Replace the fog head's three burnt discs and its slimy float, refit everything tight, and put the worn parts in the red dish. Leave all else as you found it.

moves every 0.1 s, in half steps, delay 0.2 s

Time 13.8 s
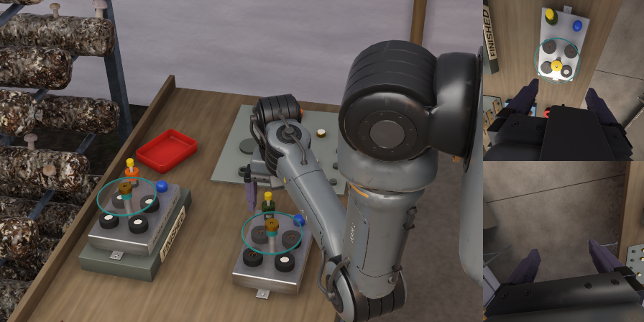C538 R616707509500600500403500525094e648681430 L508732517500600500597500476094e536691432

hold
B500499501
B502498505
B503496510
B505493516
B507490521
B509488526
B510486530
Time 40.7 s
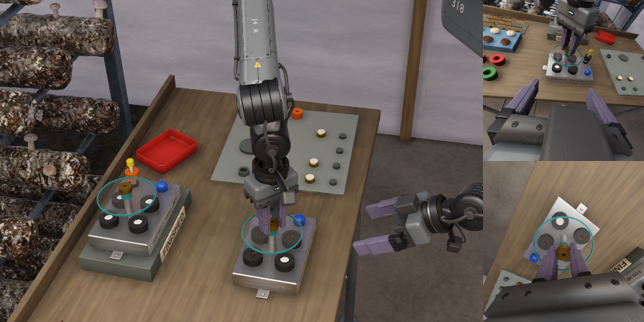C538 R505749525500600500425500434025e500632581 L547737508419550530534500594094e620683416

R500502502500398502500
R500502502500404502512
R498502502500440500500
R498502502500480500500
hold
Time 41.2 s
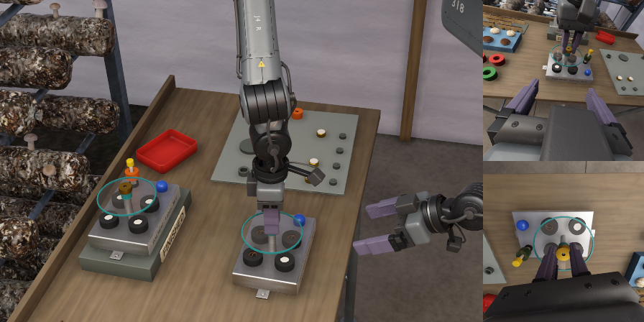C538 R505749525500600499499499400026e500625576 L547737508419550530534500594094e620683416

hold
hold
R500498498500508500500
R500500500500546500500
R500500500500588500500
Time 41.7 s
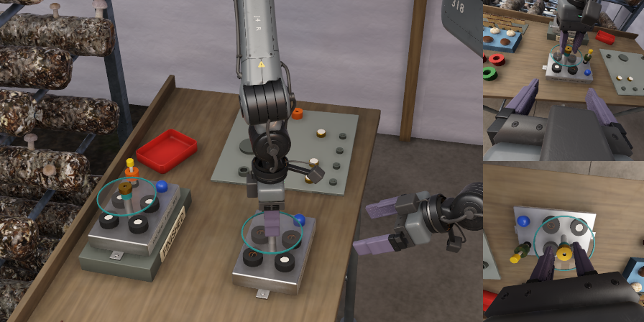C538 R505749525500600500498500400037e500625576 L547737508419550530534500594094e620683416

R502500500500608500500
R500500500502610500500
R500500500502610500500
R500500500500610500500
R500500500500610500500
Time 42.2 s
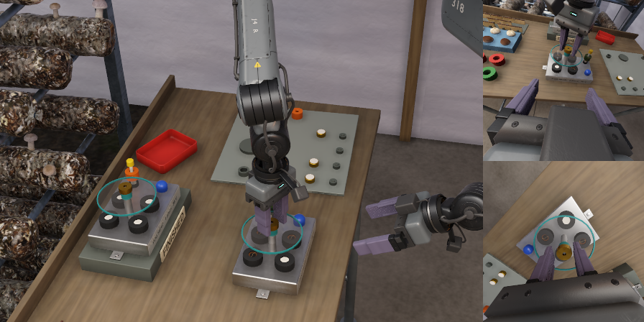C538 R505749525500600500418500443038e500634583 L547737508419550530534500594094e620683416

R500500500500610502500
R500500500500610502500
R500502500500610500500
R500502500500610500500e507524512
R500500500500610500500
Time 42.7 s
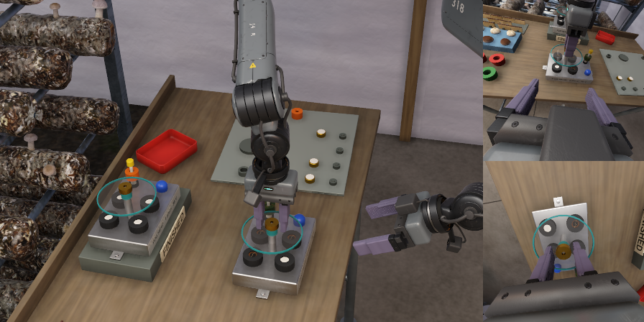C538 R505749525500600500410500543038e502642588 L547737508419550530534500594094e620683416

R500500500500610500500
R500500500500610500500
R500500500500610500500
R500500500500610500500
R500500500500610500500
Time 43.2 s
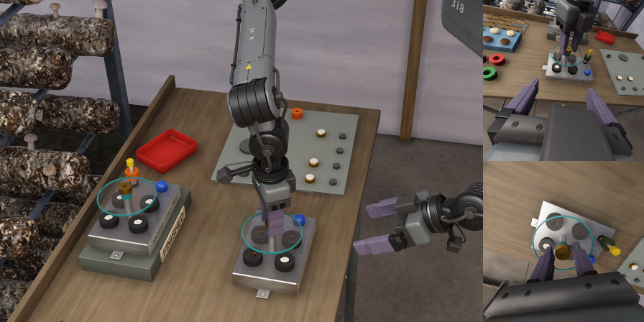C538 R505749525500600500492500600038e505650592 L547737508419550530534500594094e620683416

R500500500500610500500e508520506
R500500500500610500500e502506502
R500500500500610500500e502502500
R500500500500610500500e502504500
R500502500500610500500e500500500
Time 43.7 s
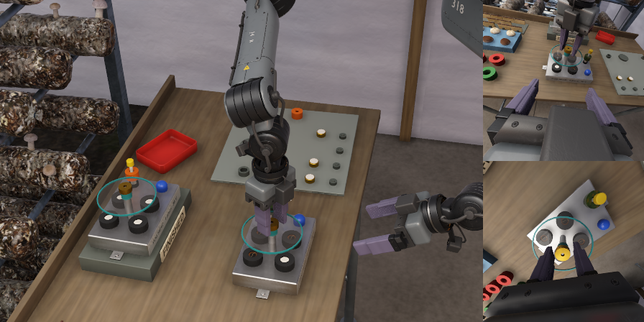C538 R505749525500600500583500556038e506654594 L547737508419550530534500594094e620683416

R500500500500610500500e500502500
R500498498500602500500e498496498
R500500500500564500500
hold
hold
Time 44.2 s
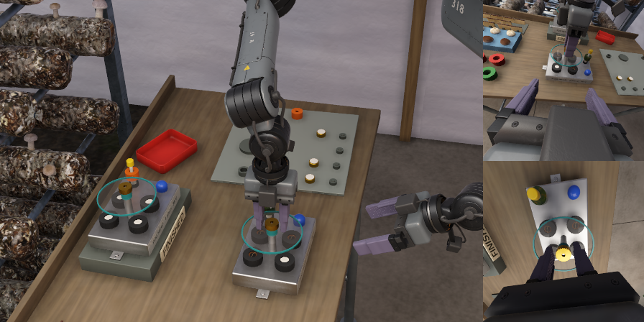C538 R505749525500600500596500471037e506654594 L547737508419550530534500594094e620683416

R500500500500500498462
hold
hold
hold
hold
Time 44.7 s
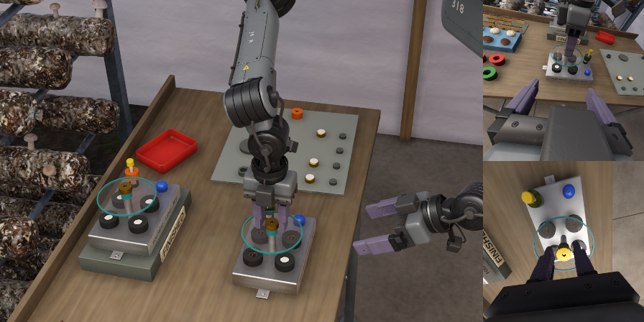C538 R505749525501600500595499469027e506654594 L547737508419550530534500594094e620683416

hold
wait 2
R500500500500454502500
R500500500500406502500
R500500500500392500500e487472489
R500500500500392500500
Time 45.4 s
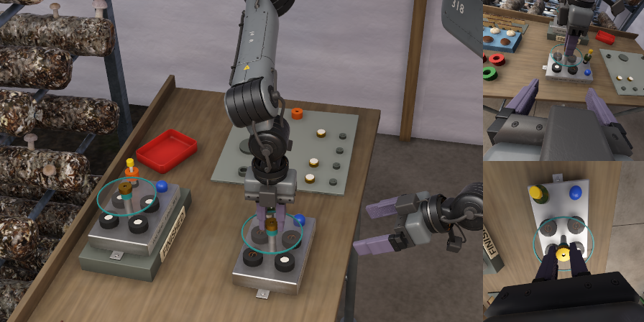C538 R505749525500600500600500503025e506652593 L547737508419550530534500594094e620683416

R502500500500390500500
R502500500500390500500
R502500500500390500500e489468483
R502500500500390500500
R504500502500390500500
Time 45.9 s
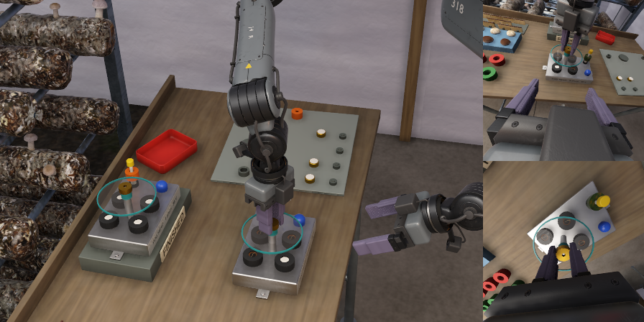C538 R504749525501600500548500588025e503644590 L547737508419550530534500594094e620683416

R504500502500390500500
R504500502500390500500
R504500502500390500500e493466478
R504500504500390500500
R502500504500390500500
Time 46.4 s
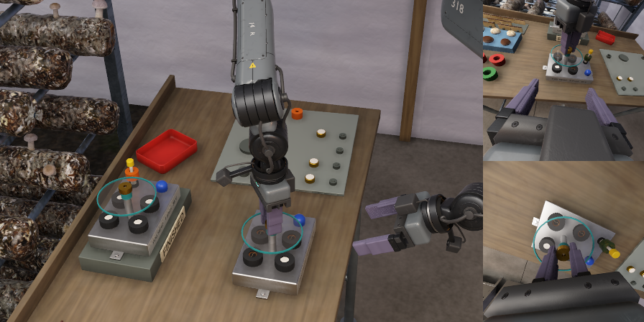C538 R504749525500600500448500586025e501636585 L547737508419550530534500594094e620683416

R502500504500392500500e497484490
R502502504502390500500e500494492
R502502504502390500500e500498498
R502502504500390500500e500500502
R500502504500390500500e500498500
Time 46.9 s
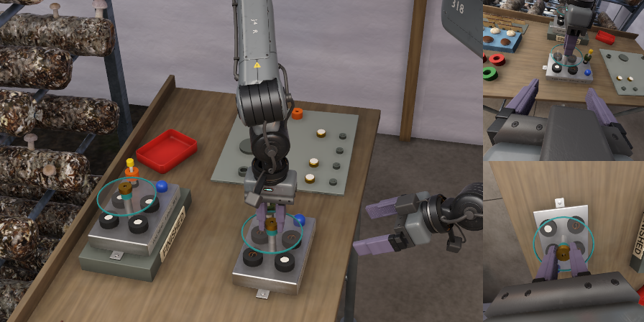C538 R505749525500600500400500499025e500632582 L547737508419550530534500594094e620683416

R500502504500390500500e500500502
R500502504502392502500
R500502504500392502500
R498502504500390500500
R498502504500398500513
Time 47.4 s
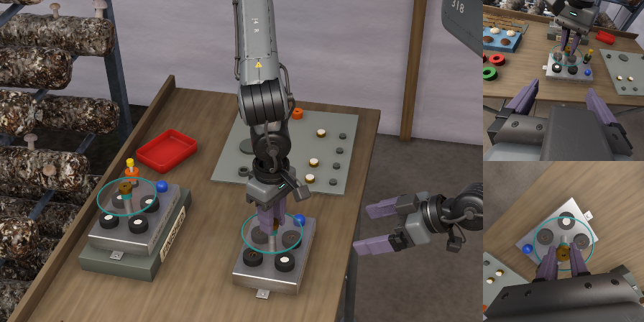C538 R505749525500600500450499413025e500629580 L547737508419550530534500594094e620683416

R498502502500438502500
R498502502502478502500
hold
R500500498500508500500
R500500500500544500500
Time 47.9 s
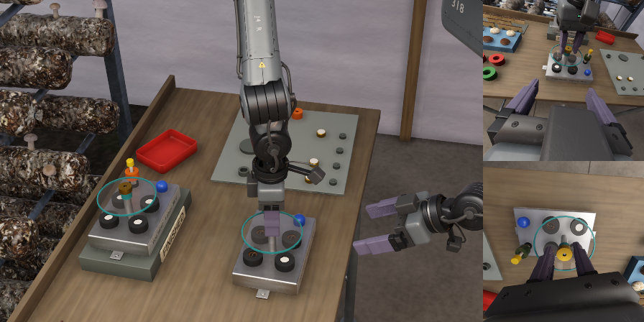C538 R505749525500600500498500400038e500625576 L547737508419550530534500594094e620683416

R500500500500584500500
R500500500500600500500
R500500500500602500500
R500500500500604500500
R500500500500604500500
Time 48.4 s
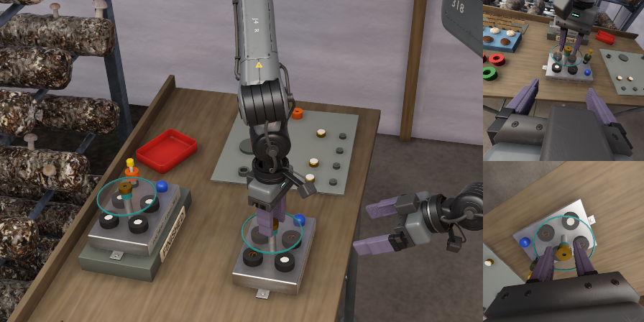C538 R505749525500600500433500426038e500632581 L547737508419550530534500594094e620683416

R500500500500602500500
R500500500500602502500
R500500500500604502500
R500500500500604500500
R500500500500604500500
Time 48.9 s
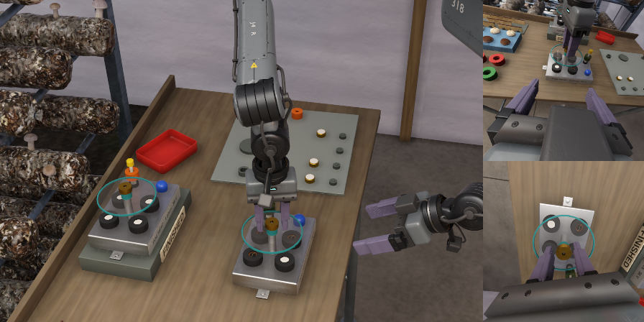C538 R505749525500600500401500515038e501640587 L547737508419550530534500594094e620683416

R500500500500604500500
R500500500500602500500
R500500500500602500500
R500502500500604500500e506518508
R500502500500602500500
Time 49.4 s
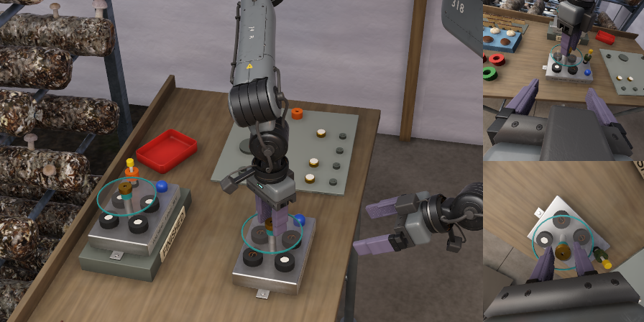C538 R505749525500600500458500591038e504648591 L547737508419550530534500594094e620683416

R498500500500602500500
R500500500500604500500
R500500500500604500500
R500500500500602500500e504510502
R500500500500602500500e500500498
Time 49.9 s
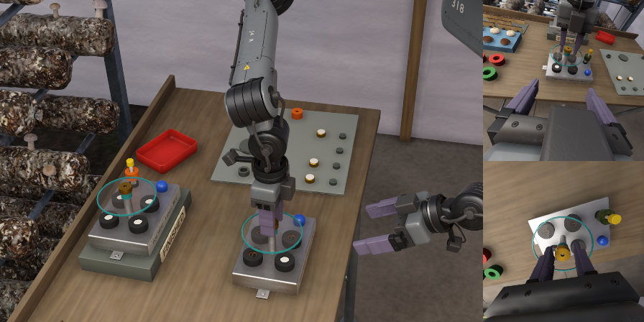C538 R505749525500600500552500586038e506654594 L547737508419550530534500594094e620683416

R500498498500604500500e502502500
R500500498500604500500e500500498
R500500500500602500500
R500500500500602500500e500500500
R502500502500596498500
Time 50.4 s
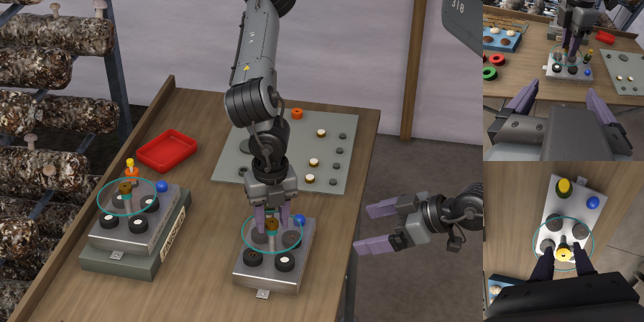C538 R505749525500600499600500505038e507655594 L547737508419550530534500594094e620683416

R500500500500560500500e500500500
hold
R500500498500502500500
R500500500500500500462
R500500500
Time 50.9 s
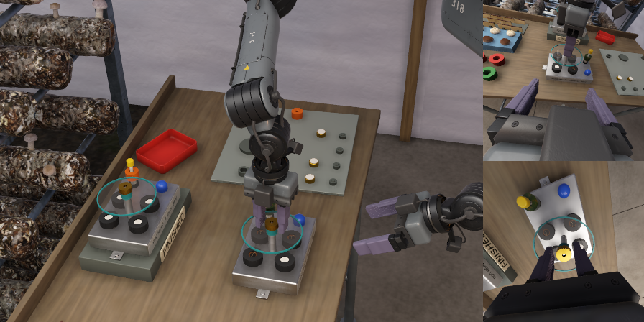C538 R505749525500600500591500460038e507654594 L547737508419550530534500594094e620683416

hold
hold
hold
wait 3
R500500500500456500500
R500500500500412500500
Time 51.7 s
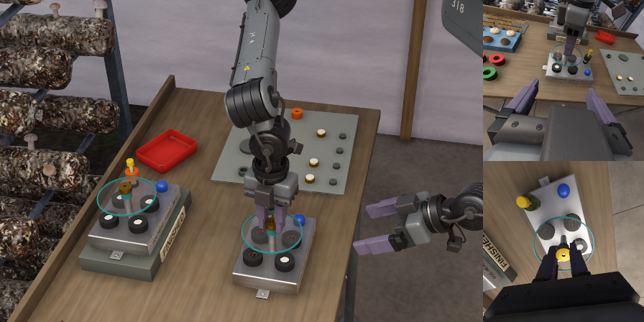C538 R505749525500600500591500460025e507654594 L547737508419550530534500594094e620683416

R500500500500398500500
R500500500500396500500
R502500500500396500500e487472487
R502500500500396500500
R502500500502396500500
